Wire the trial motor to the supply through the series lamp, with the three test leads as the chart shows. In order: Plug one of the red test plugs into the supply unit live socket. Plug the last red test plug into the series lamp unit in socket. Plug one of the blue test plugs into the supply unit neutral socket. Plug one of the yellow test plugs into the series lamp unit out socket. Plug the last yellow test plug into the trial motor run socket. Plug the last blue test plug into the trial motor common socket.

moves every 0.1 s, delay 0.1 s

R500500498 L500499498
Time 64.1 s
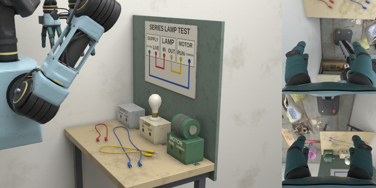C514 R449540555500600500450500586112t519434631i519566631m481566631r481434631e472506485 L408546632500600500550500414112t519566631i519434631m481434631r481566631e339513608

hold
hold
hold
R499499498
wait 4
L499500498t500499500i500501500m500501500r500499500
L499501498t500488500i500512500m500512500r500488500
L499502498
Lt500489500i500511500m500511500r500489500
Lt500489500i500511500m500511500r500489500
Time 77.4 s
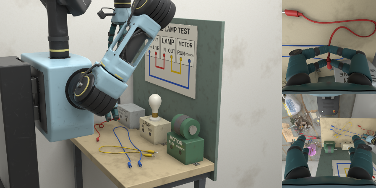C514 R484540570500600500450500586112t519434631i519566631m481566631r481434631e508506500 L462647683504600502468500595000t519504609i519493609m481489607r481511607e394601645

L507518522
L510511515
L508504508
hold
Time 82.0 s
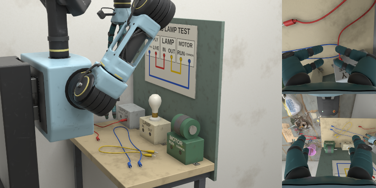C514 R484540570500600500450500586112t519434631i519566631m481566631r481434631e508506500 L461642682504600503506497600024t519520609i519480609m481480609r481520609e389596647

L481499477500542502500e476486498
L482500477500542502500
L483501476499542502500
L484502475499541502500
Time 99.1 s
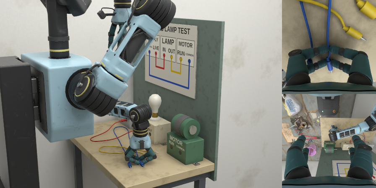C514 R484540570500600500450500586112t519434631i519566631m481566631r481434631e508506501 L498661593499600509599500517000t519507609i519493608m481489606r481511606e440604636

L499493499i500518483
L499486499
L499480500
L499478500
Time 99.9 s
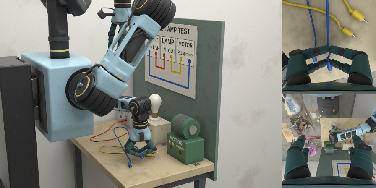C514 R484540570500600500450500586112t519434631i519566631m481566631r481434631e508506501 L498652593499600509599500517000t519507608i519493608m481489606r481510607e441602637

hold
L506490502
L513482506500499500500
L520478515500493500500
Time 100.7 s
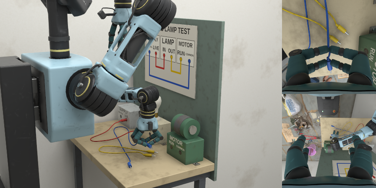C514 R485540570500600500450500586112t519434631i519566631m481566631r481434631e508506500 L504644605497600508593500538000t519507608i519493608m481489606r481510607e441596642

L470499547500467500500
L469499544500465500500
L470500542500465500500
L471500540500464500500
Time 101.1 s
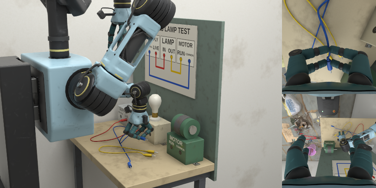C514 R484540570500600500450500586112t519434631i519566631m481566631r481434631e508506500 L494644621495600505570500572000t519507608i519493608m481489606r481510607e427595649

L472500539500464501500
L472500538500464501500
L472499538500464501500i500517484
L473499539500465500500
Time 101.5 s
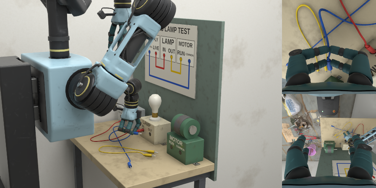C514 R484540570500600500450500586112t519434631i519566631m481566631r481434631e508506500 L485644633493600503538500593000t519507608i519493608m481489606r481510607e417593652

L473499540500465500500
L473499541500466500500
L472499542500467501500
L471499546500470501500
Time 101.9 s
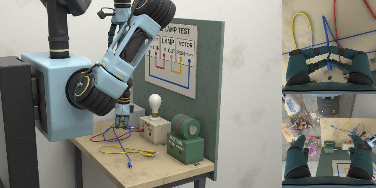C514 R484540570500600500450500586112t519434631i519566631m481566631r481434631e508506500 L476644647493600499497501600000t519507608i519494607m481489606r481510607e405588654

L470499549500474500500
L467499556500482500500
L465499561
L463500564
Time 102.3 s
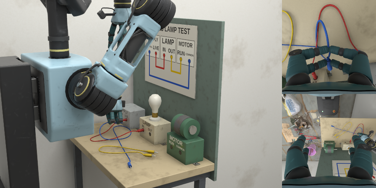C514 R484540570500600500450500586112t519434631i519566631m481566631r481434631e508506500 L466644666493600496468502595000t519507608i519494607m481489606r481510607e396581655

L463500566
L467504566
L473509564
L487515553
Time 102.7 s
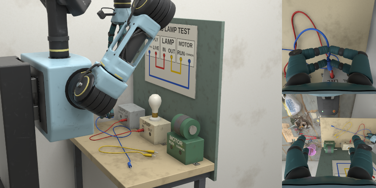C514 R484540570500600500450500586112t519434631i519566631m481566631r481434631e508506500 L454645689493600495467502594000t519506608i519494607m481489606r481510607e391576656

L501519540t500488490
L510516526
L513510515i500517485
L510504507
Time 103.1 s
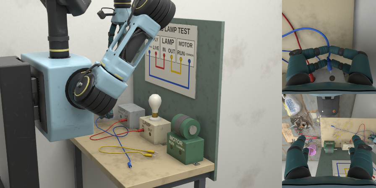C514 R484540571500600500450500586112t519434631i519566631m481566631r481434631e508506500 L454651703493600495467503594000t519506608i519494607m481489606r481510607e400582656

hold
hold
hold
hold
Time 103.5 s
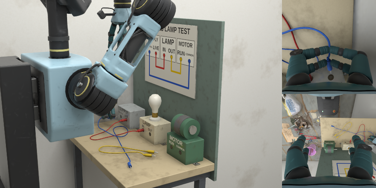C514 R484540570500600500450500586112t519434631i519566631m481566631r481434631e508506500 L455652705493600496467502595000t519505607i519495607m481489606r481510607e403584656

hold
L500499498
hold
hold
L500498497
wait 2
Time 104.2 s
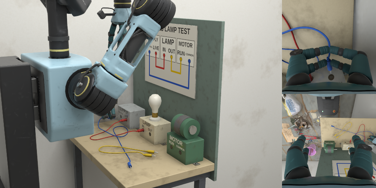C514 R484540570500600500450500586112t519434631i519566631m481566631r481434631e508506500 L456652705493600496468501595000t519505607i519495607m481489606r481510607e403584656

hold
L502499499500499500500
L505500499
L507500500
L508499501
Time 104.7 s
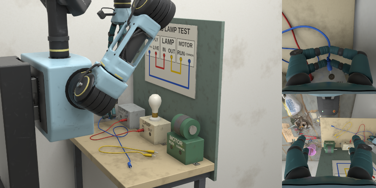C514 R484540570500600500450500586112t519434631i519566631m481566631r481434631e508506500 L457652704493600496467501594000t519505607i519495607m481489606r481510607e405584656

L508499502
L506499502
L505499502
L505499502
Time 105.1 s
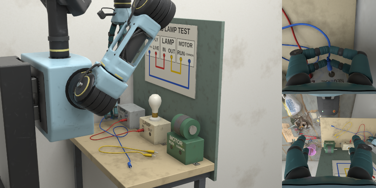C514 R484540570500600500450500586112t519434631i519566631m481566631r481434631e508506500 L459652705493600496467502594000t519505607i519495607m481489606r481510607e408585656

L505499502
L505499502
L505499501
L505498501
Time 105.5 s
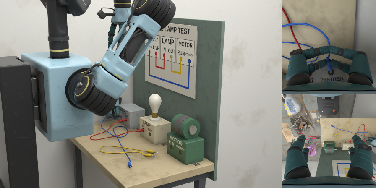C514 R484540570500600500450500586112t519434631i519566631m481566631r481434631e508506500 L461652707493600496467502594000t519505607i519495607m481489606r481510607e411585656

hold
L504499500500500500500t500489491i500515486m500516487
Lt500495495i500509492m500511492r500490492
Lt500506500i500496499m500501499r500500499
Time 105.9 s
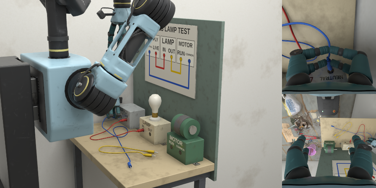C514 R484540570500600500450500586112t519434631i519566631m481566631r481434631e508506500 L462652707493600496467502594000t519505607i519495607m481489607r481510607e412585656

Lt500512501i500486502m500492502r500508502
Lt500513502i500484503m500491502r500510502
Lt500512502i500485503m500491502r500510502
Lt500505501i500493501m500496501r500505501
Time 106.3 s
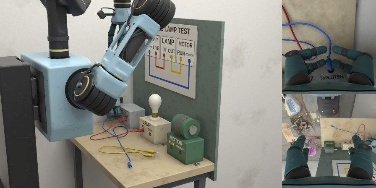C514 R484540570500600500450500586112t519434631i519566631m481566631r481434631e508506500 L463652707493600496467502594018t519517609i519483609m481482608r481518608e413585656

Li500498500
L498499498500499500500t500499500i500501500r500499500
L495498495502495498500
L493498492503490496500
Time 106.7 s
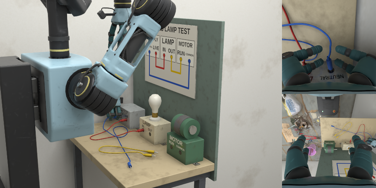C514 R484540570500600500450500586112t519434631i519566631m481566631r481434631e508506500 L463652707493600496466502594025t519521609i519479609m481479609r481521609e413585656

L491498490504487495500
L491498491503487495500
L493498493502491496500
hold
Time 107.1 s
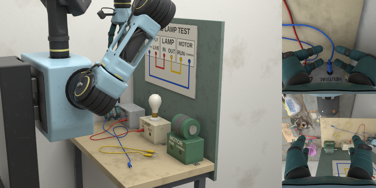C514 R484540570500600500450500586112t519434631i519566631m481566631r481434631e508506500 L460652705498600499454500589024t519520609i519480609m481480609r481520609e404584656

hold
Lt500495500i500505500m500505500r500495500
hold
Lt500495500i500505500m500505500r500495500
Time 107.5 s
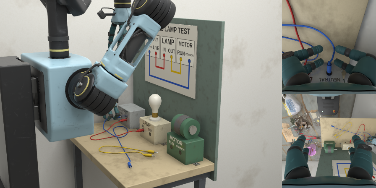C514 R484540570500600500450500586112t519434631i519566631m481566631r481434631e508506500 L459652704500600500451500587020t519518609i519482609m481481609r481518609e401584656

Lt500495500i500505500m500505500r500495500
Lt500495500i500505500m500505500r500495500
Lt500495500i500505500m500505500r500495500
Lt500495500i500505500m500505500r500495500
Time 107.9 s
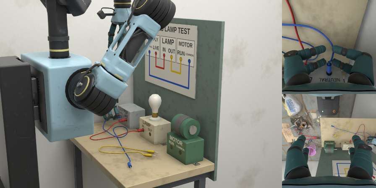C514 R484540570500600500450500586112t519434631i519566631m481566631r481434631e508506500 L459652704500600500451500587008t519512609i519487609m481487609r481513609e401584656

Lt500495500i500505500m500505500r500495500
Lt500495500i500505500m500505500r500495500
Lt500495500i500505500m500505500r500494500
Lt500495500i500505500m500499500r500496499
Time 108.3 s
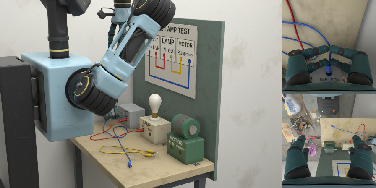C514 R484540570500600500450500586112t519434631i519566631m481566631r481434631e508506500 L459652704500600500451500587000t519506610i519493609m481492609r481509610e401584656

Lt500494499i500506499r500499498
Lm500499499
Lt500498498i500503498m500502499r500497498
Lt500496496i500507495m500506497r500493496
